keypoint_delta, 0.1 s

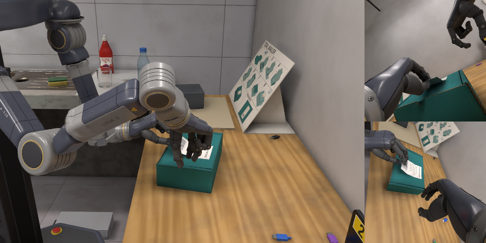R 15 395 685, 0 100 0, 61 0 79, 27, tips 15 26 124, 24 68 125, 6 67 125, -10 40 66, -22 39 59. L -11 435 860, 86 49 -13, -50 87 -2, 0, tips 15 -40 124, 23 -49 124, 7 -52 125, -10 -43 56, -22 -42 51. Base. Camera 1335, 1 40 92, 100 -1 0

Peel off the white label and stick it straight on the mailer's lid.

R505501513497500496502500504t500500500i500500500m500500500r500501499l500500500 Lt503483493i497511495m499508496r500500500l500500500 B500500500
